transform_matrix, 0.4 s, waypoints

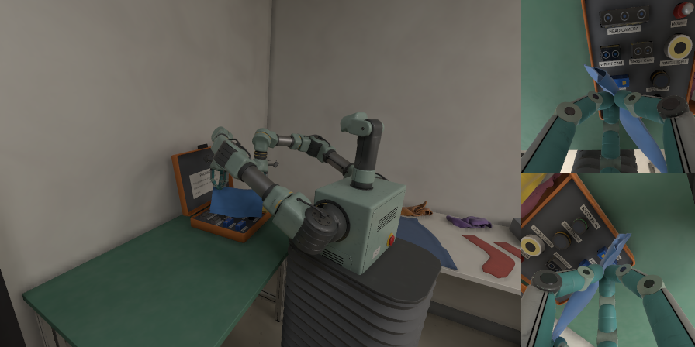R 509 0 233, 5 5 -100, -71 71 0, 0, tips 0 -14 145, 6 1 147, -4 1 147. L 636 128 233, 5 4 -100, 71 -70 1, 2, tips 0 16 144, 4 1 147, -6 1 147. Base. Camera -269 727 622, 69 -66 -28, -68 -73 4
right matrix: -0.706 -0.706 0.048 0.509 -0.705 0.708 0.048 0.000 -0.068 0.000 -0.998 0.233; gripper: 0.000; thumb: 0.000 -0.014 0.145; index: 0.006 0.001 0.147; middle: -0.004 0.001 0.147
left matrix: 0.702 0.710 0.054 0.636 0.709 -0.704 0.042 0.128 0.068 0.009 -0.998 0.233; gripper: 0.002; thumb: 0.000 0.016 0.144; index: 0.004 0.001 0.147; middle: -0.006 0.001 0.147
base: 0.000 0.000 0.000

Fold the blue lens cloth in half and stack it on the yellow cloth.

right matrix: -0.701 -0.711 0.044 0.512 -0.710 0.703 0.050 -0.006 -0.066 0.004 -0.998 0.233; gripper: 0.010; thumb: 0.000 -0.003 0.140; index: -0.015 -0.009 0.132; middle: 0.016 -0.009 0.132
left matrix: 0.696 0.716 0.054 0.639 0.714 -0.698 0.050 0.122 0.073 0.004 -0.997 0.233; gripper: 0.014; thumb: 0.000 0.007 0.139; index: -0.017 0.010 0.131; middle: 0.016 0.010 0.132
base: 0.044 -0.069 -0.209
